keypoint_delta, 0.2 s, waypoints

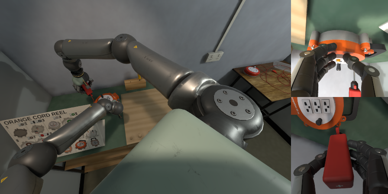R -410 530 500, -21 96 19, -67 -1 -74, 36, tips 0 -28 145, 23 24 145, 0 26 146, -23 20 146. L -262 667 436, -44 73 53, -76 1 -64, 13, tips 0 16 145, 23 -15 147, 0 -15 147, -23 -15 147. Base. Head -46 52. Camera 1540, 0 78 62, 100 0 0

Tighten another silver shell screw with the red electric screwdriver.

R499508502491501486511501508t500532487i500479493m500480494r500487496 L498511500499502496507501502t500505502i500499500m500499500r500499500 B500500500
